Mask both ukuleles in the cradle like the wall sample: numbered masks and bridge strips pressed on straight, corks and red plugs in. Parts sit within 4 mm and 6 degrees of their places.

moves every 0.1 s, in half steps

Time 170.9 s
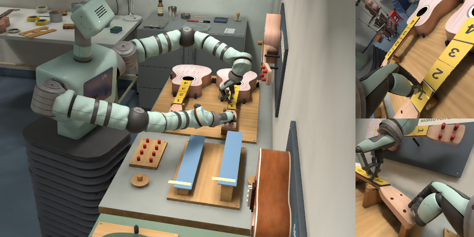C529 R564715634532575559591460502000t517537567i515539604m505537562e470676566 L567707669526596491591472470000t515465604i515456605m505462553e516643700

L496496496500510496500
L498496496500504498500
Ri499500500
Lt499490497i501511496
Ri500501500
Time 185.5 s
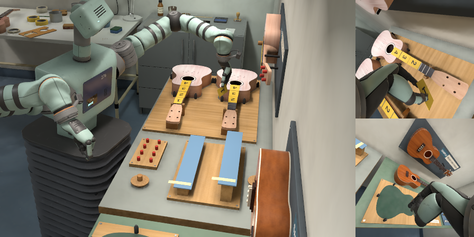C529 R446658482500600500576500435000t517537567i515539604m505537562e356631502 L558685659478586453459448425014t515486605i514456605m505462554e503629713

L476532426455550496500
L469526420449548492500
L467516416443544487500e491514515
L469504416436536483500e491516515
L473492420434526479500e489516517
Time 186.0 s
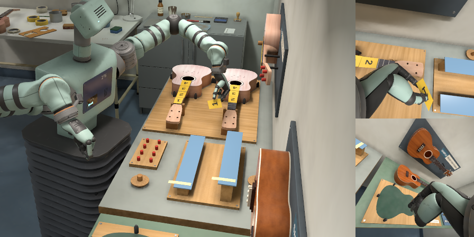C529 R446658482500600500576500435000t517537567i515539604m505537562e356632502 L550691636460560431431430480014t515486605i514456605m505462554e502634717

L480480429434514475500
L491470443435500471500
L503464462439486467500
L516464481447476464500
L530468502459464463500
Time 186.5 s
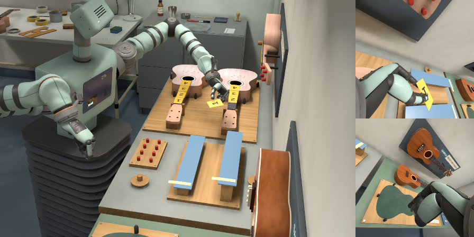C529 R446658482500600500576500435000t517537567i515539604m505537562e356631502 L550683621474524406413452512014t515486605i514456605m505462554e498639722

L540476523471454464500e491508509
L543482539483450465500e489512513
L545496557499444466500e491510511
L538504571512442469500e493508507
L530514578522444474500e491508511
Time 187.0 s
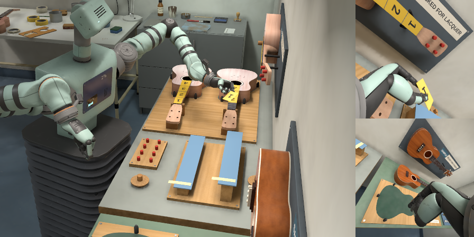C529 R446658482500600500576500435000t517537567i515539604m505537562e356631502 L563680633526515405406483471014t515486605i514456605m505462554e495641725

L523518580528446480500
L513522581535450485500
R498496500 L504522578539456489500
L498522570540462495500
L491518563536468499500e495508506
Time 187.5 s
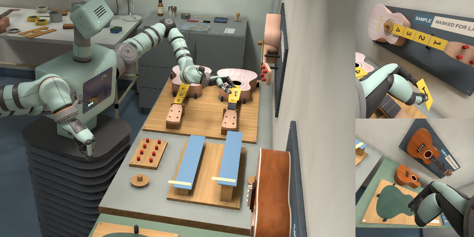C529 R446658482500600500576500435000t517537567i515539604m505537562e356632501 L568687655565536434426511433014t515486605i514456605m505462554e493641726

L488516555534474499500
L488512545528478500500
L491508533522484502500
L494504521514490503500
L495500510508494501500
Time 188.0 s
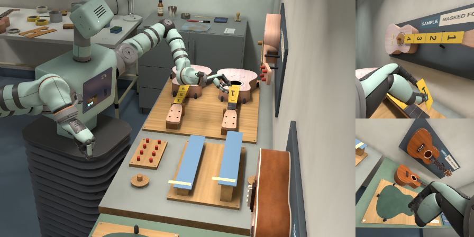C529 R446658482500600500576500435000t517537567i515539604m505537562e356631501 L566691667575550456438527426014t515486605i514456605m505462554e492642727

hold
hold
hold
hold
hold
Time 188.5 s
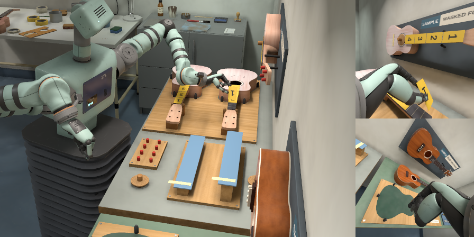C529 R446658482500600500576500435000t517537567i515539604m505537562e356631502 L565691667575551458439529426014t515486605i514456605m505462554e492642727

L500508502498504498500
L500520502498506496500
L500530502498508496500
L500534502498510496500
L500530502498508498500
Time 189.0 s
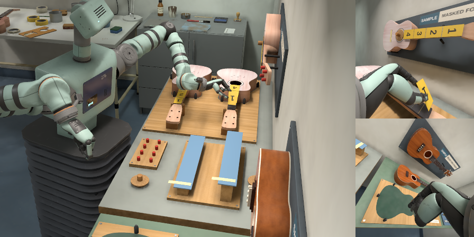C529 R446658482500600500576500435000t517537567i515539604m505537562e356631502 L566698667574548452435529429014t515486605i514456605m505462554e493645727

L500524500498506498500
L500512500
hold
hold
hold
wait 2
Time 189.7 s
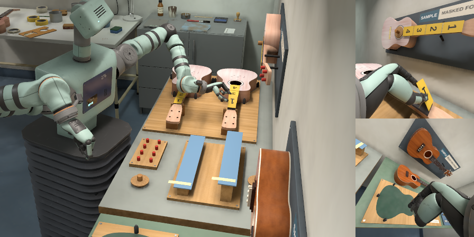C529 R446658482500600500576500435000t517537567i515539604m505537562e356631502 L566701667573547450434529430014t515486605i514456605m505462554e494647727

hold
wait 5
L498502502
L496506504
L498510506502498502500
L499510508502494504500
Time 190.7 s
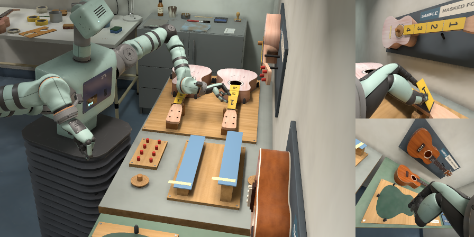C529 R446658482500600500576500435000t517537567i515539604m505537562e356631502 L566703668573548452435529430014t515486605i514456605m505462554e494648727

L499510508505490508500
L501510508505488510500
L500510506505482514500
L498510504505476518500
L498508502506474520500
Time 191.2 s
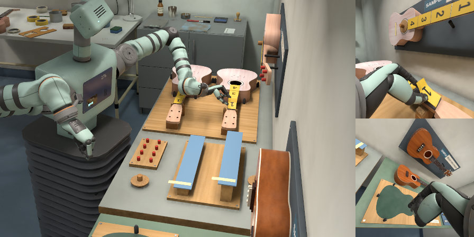C529 R446658482500600500576500435000t517537567i515539604m505537562e356631502 L566707670573560466444525421014t515486605i514456605m505462554e497650725

L498504498506474522500
L498500498503478518500
L498500500503486512500
L498500500500492506500t500499500
Lt501499499
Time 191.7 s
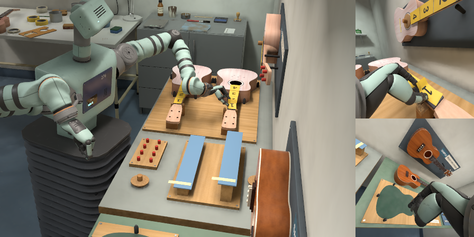C529 R446658482500600500576500435000t517537567i515539604m505537562e356631502 L566708670569569478453520414013t516485605i514456605m505462554e501653721

Lt501501500
Lt501503500
L500498502500502500500t502503500
L500498502500508500500t502502500
L500496504500514498500t502499500
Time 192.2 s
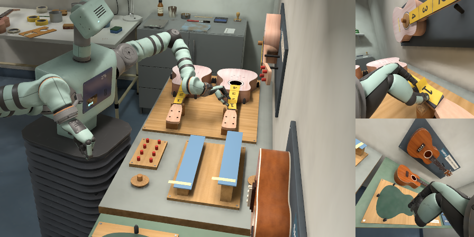C529 R446658482500600500576500435000t517537567i515539604m505537562e356631502 L566708670568569476450520416015t519487605i514457605m505462554e500652722

L502496504500516498500t501499500
L500496504500516500500t499499500
L500496502500510500500t498499500
hold
hold
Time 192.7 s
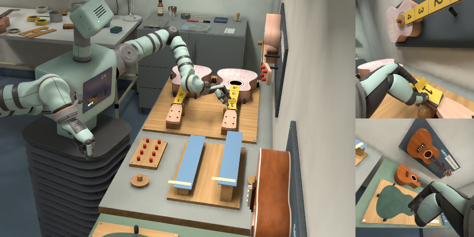C529 R446658482500600500576500435000t517537567i515539604m505537562e356631502 L567708671566568470442521421014t518486605i514456605m505462554e498649724

L500496500500496504500
L500496498501490510500
L502494498499484516500
L504494498500478522500
L504494496500476524500
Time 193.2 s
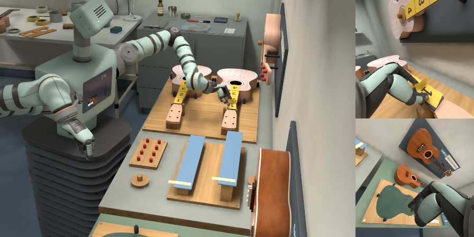C529 R446658482500600500576500435000t517537567i515539604m505537562e356631502 L567708670560577478451513414014t517486605i514456605m505462554e500650722

L504492496500476524500
L504492498500476524500
L504494498500476526500
L504494496500476526500
L504492496500476524500
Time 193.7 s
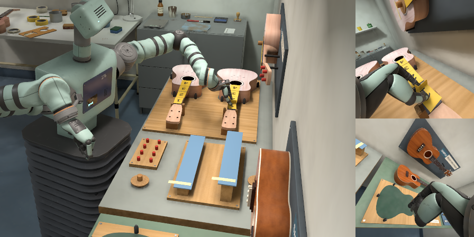C529 R446658482500600500576500435000t517537567i515539604m505537562e356631502 L568707669543590490470504405014t517485605i514456605m505462554e507652715

L504492496500476524500
L504494496500476524500
L504494498500476524500
L504494498500476524500
L504494498499482518500
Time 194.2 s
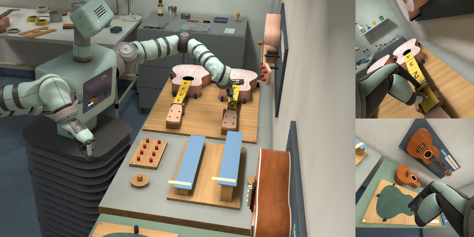C529 R446658482500600500576500435000t517537567i515539604m505537562e356631502 L569706668523597498492500400014t517485605i514456605m505462554e514652706

L502494498499488512500
L500496500500494506500
hold
hold
hold
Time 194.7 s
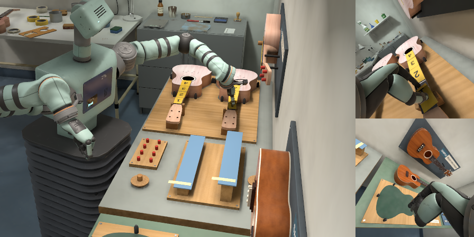C529 R446658482500600500576500435000t517537567i515539604m505537562e356631502 L569706668519598499496500400014t517485605i514456605m505462554e515651703

L496498502
hold
L496498500
L494496500
hold
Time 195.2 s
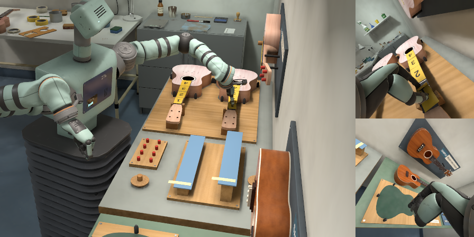C529 R446658482500600500576500435000t517537567i515539604m505537562e356631502 L569706668520598499496500400014t517485605i514456605m505462554e515651703

L496498500t499501500
L496498500
L496498500
L496498500
L496498500
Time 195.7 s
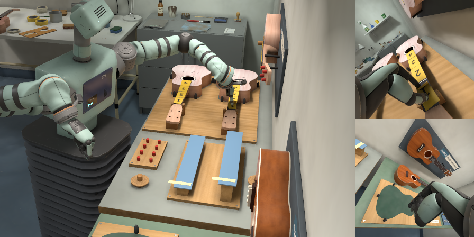C529 R446658482500600500576500435000t517537567i515539604m505537562e356631502 L568706668520598499496500400015t517486605i514456606m505462554e515651703

hold
hold
hold
Lt496491500m500501508
L496498502
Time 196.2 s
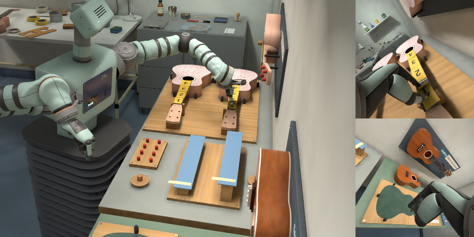C529 R446658482500600500576500435000t517537567i515539604m505537562e356631502 L568706668520598499496500400013t516485605i514456606m506463556e515651703

Lt497492500
L496498500t499493500
L496498500t500493500
Lt500493500
Lt500493500
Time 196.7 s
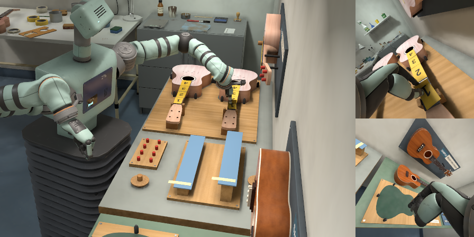C529 R446658482500600500576500435000t517537567i515539604m505537562e356631502 L567706668520598499496500400000t513472605i514456606m505463562e515651704

Lt500494500
Lt500494500
Lt500497499i500501499
Lt500495498i500505498m500500499
Lt500497498m500500497
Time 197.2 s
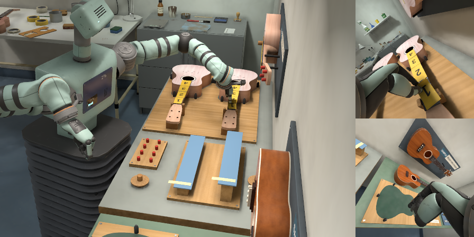C529 R446658482500600500576500435000t517537567i515539604m505537562e356631502 L567706668520598499496500400000t513466604i514456605m505463561e515651704

hold
Lm500500497
hold
hold
hold
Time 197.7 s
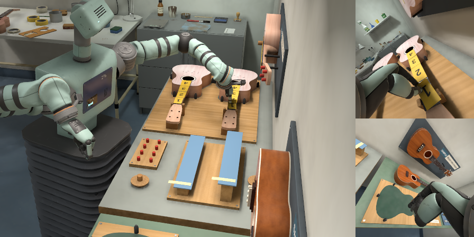C529 R446658482500600500576500435000t517537567i515539604m505537562e356631502 L567706668520598499496500400000t513467604i514457605m506463558e515651704

L501494510t501495499i501504499m500500499
L502492520
L502490526m500500498
L502490526t500495498
L501488510i500505498
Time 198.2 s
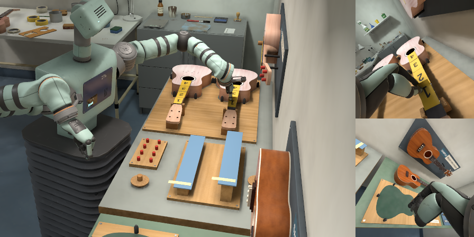C529 R446658482500600500576500435000t517537567i515539604m505537562e356631502 L568705673519598499496499400000t513466604i514457605m506463556e513650707

L499486490
L498492476
L498500472t501494498
L498504476m500500499
L499504482
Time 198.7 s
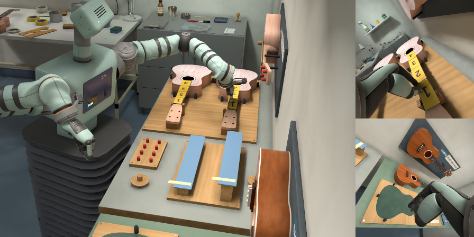C529 R446658481500600500576500435000t517537567i515539604m505537562e356631502 L568705667520598499496500400000t513467604i514457605m506463555e515650703

L497502486
L497498490
L497494492
L498494494
hold
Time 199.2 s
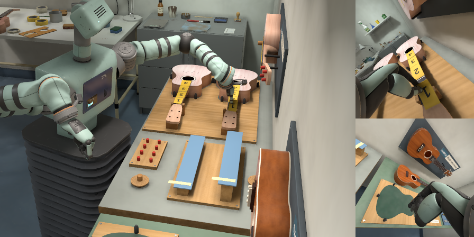C529 R446658482500600500576500435000t517537567i515539604m505537562e356631502 L568705664520598499496500400000t513467604i514457605m506463555e516650701

hold
hold
L500494500
L500492500
L498492500
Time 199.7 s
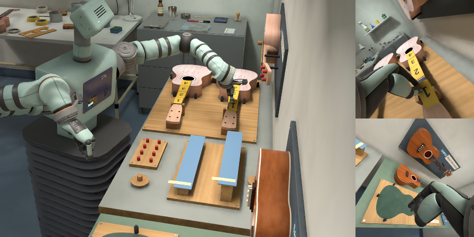C529 R446658482500600500576500435000t517537567i515539604m505537562e356631502 L568704664520598499496500400000t513467604i514457605m506463555e516650700

L498492500
L500490500
L500490500
L500488500
L500488500
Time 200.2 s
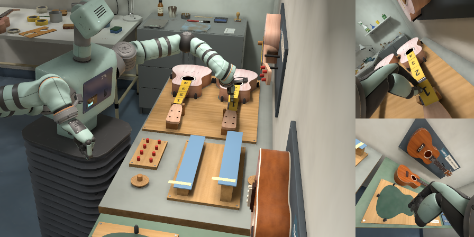C529 R446658482500600500576500435000t517537567i515539604m505537562e356631502 L569702664520598499496500400000t513467604i514457605m506463555e516649700

L500490500
L500490500
L500492500
L498494500
L498494500
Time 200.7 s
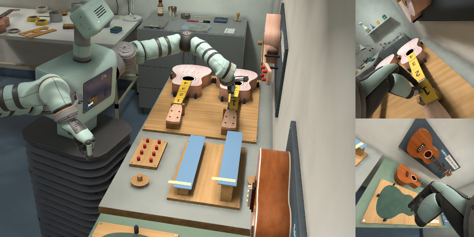C529 R446658482500600500576500435000t517537567i515539604m505537562e356631502 L569700663520598499496500400000t513467604i514457605m506463555e517648700

hold
hold
hold
L498496500
L498492498
L498488496
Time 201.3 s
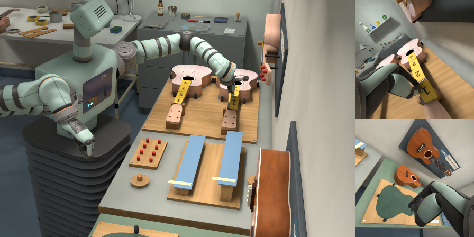C529 R446658482500600500576500435000t517537567i515539604m505537562e356631502 L569700663520598499496500400000t513467604i514457605m506463555e517648700

L498486494
L497484492
L496480494
L488466499
L482452503
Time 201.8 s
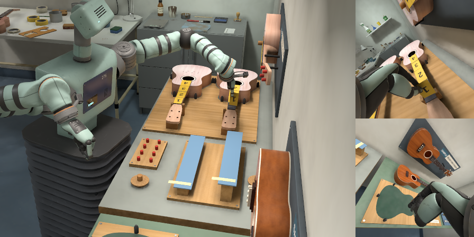C529 R446658482500600500576500435000t517537567i515539604m505537562e356631502 L568693661520598499496500400000t513467604i514457605m506463555e517644699

L477444508
L475442510
L479452510i501506498
L487466507t501493498i501507498m500499499
L492482505
